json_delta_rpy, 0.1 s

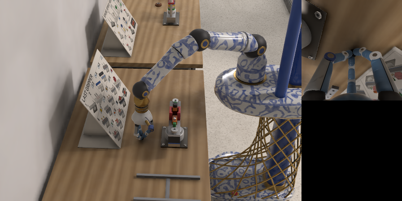R 566 336 872, 1 0 -100, 100 0 1, 8, tips 0 -7 144, 12 6 145, -13 7 145. Base. Camera 408 1770 2142, 7 -80 -60, -100 -7 -2

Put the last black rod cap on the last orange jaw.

{"arm": {"position": {"x": -0.5, "y": -0.1, "z": 14.1}, "rotation": {"roll": 0.0, "pitch": 0.0, "yaw": -0.3}, "grip": 0.00, "thumb": {"thumb_x": 0.0, "thumb_y": -1.3, "thumb_z": 0.2}, "index": {"index_x": 2.8, "index_y": 0.3, "index_z": 1.1}, "middle": {"middle_x": -3.2, "middle_y": 0.8, "middle_z": 1.5}}}
